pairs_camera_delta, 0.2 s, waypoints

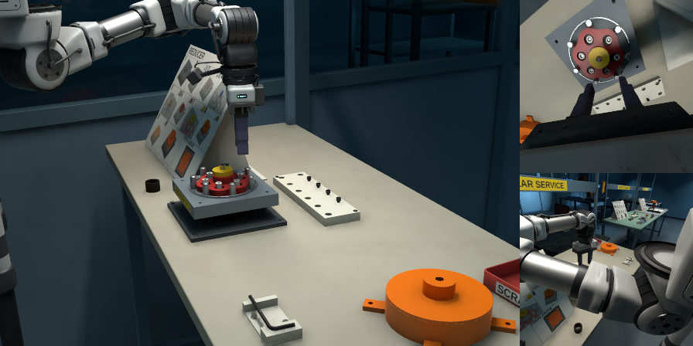R -35 -56 1208, 3 94 34, -11 -33 94, 45. Base. Camera 490, -3 -94 -33

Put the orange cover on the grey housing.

position x=+0 y=+0 z=-1 rotation rx=+0.2 ry=+0.1 rz=-0.2 | base forward=-9 left=-38 turn_left=+0.0
